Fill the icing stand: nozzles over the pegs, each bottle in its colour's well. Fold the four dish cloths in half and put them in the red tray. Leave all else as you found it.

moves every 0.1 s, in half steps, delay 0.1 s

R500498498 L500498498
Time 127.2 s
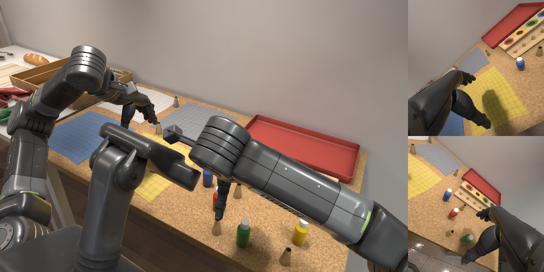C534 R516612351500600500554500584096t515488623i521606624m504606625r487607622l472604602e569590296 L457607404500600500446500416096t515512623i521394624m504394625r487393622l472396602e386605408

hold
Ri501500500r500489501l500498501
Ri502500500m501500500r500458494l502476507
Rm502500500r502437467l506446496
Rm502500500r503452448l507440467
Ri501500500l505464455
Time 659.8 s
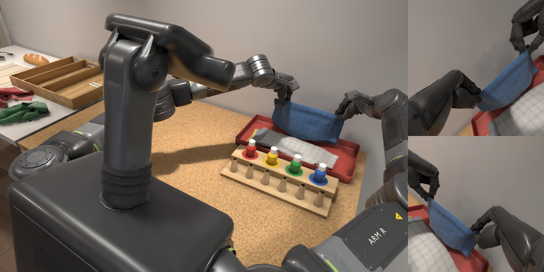C534 R610616444478588541520462591000t513539623i524549625m506554625r490543556l478542551e586597332 L570615466523594524434534433000t513459625i525452625m502451626r490457556l478458551e466592417

R498498500502492512500 L494498499500498500500
hold
R494498497500498502500
R497496495
hold
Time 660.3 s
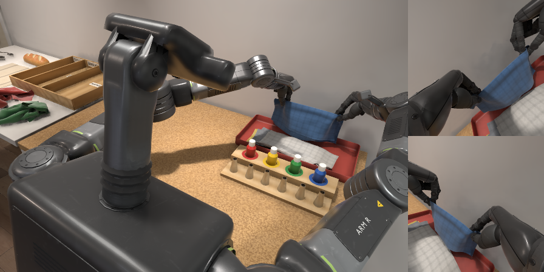C534 R610616445466585541517463591000t513539623i524549625m506554625r490543556l478542551e580596340 L570615466523594525435534432000t513459625i525452625m502451626r490457556l478458551e467592417

hold
hold
hold
hold
hold
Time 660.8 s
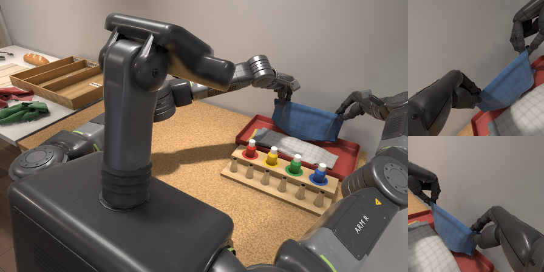C534 R610616445466585541517463591000t513539623i524549625m506554625r490543556l478542551e579595341 L570615466523594525435534432000t513459625i525452625m502451626r490457556l478458551e467592417

hold
hold
R495500495 L496502499
R495506495502500500500 L496506497
R495510495 L494510497
R495512493500500498500 L493512495
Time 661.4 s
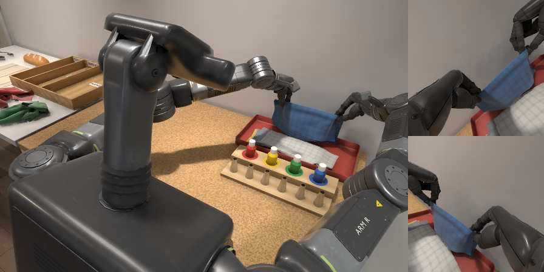C534 R610618445466585541517462591000t513539623i524549625m506554625r490543556l478542551e580596340 L570616465523594525435534432000t513459625i525452625m502451626r490457556l478458551e466592417

R491514490501502496500 L491514492e491504503
R490518486499506496500 L489516490
R487516484499508496500 L490514486
R485516481499506496500 L488518486498500502500
R483512479499506496500 L487516484495500503500
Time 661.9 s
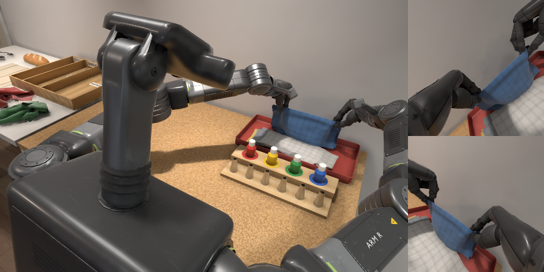C534 R609622443471586542520462591000t513539623i524549625m506554625r490543556l478542551e586601332 L568621463523594525435534432000t513459625i525452625m502451626r490457556l478458551e464594418

R480510476496506497500e523500461 L485514483495500503500
R478506472492508499500 L485514481497500504500
R478504472490510498500 L485514479497500504500
R478504474490510498500 L485514479495500503500
R480504474490510498500 L487512482495498503500
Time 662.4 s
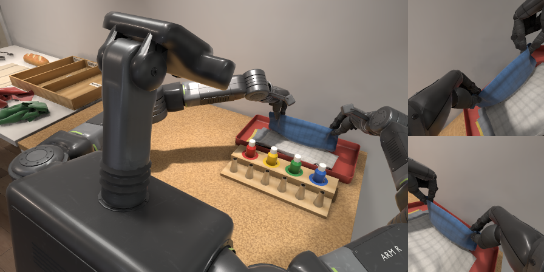C534 R604625436476589539526467591000t513539623i524549625m506554625r490543556l478542551e592600321 L565625459520595522434530431000t513459625i525452625m502451626r490457556l478458551e461596420

R483504479490510498500 L488510486495498503500
R486502486492508497500 L492506488
R491500492 L493502493498500502500
hold
hold
